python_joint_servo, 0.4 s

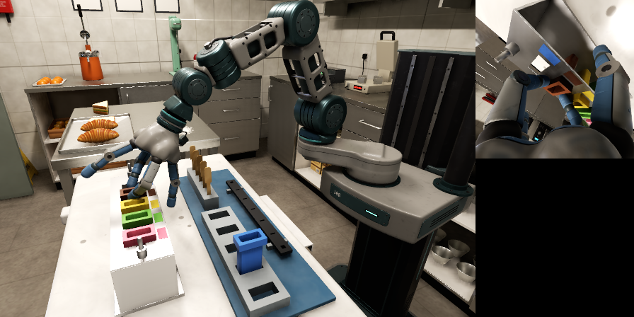R joints 59 -59 22 100 5 23 -84, 685 -169 974, 56 -8 -82, 16 99 2, 32, tips 0 -26 157, 97 0 156, 0 25 157, -98 0 155. Torso joints 570. Base. Camera 776 420 1297, -48 -77 -41, -85 53 0
arm.servo_j([1.028, -1.025, 0.380, 1.753, 0.081, 0.406, -1.466])
arm.gripper.move(0.032)
arm.move_thumb(0.000, -0.026, 0.157)
arm.move_index(0.097, 0.000, 0.156)
arm.move_middle(0.000, 0.025, 0.157)
arm.move_ring(-0.098, 0.000, 0.155)
torso.move(0.570)
base.move(0.000, 0.000, 0.000)

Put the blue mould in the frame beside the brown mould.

arm.servo_j([0.994, -1.109, 0.248, 1.842, 0.157, 0.455, -1.405])
arm.gripper.move(0.035)
arm.move_thumb(0.000, -0.027, 0.157)
arm.move_index(0.115, 0.000, 0.146)
arm.move_middle(0.000, 0.026, 0.157)
arm.move_ring(-0.113, 0.000, 0.146)
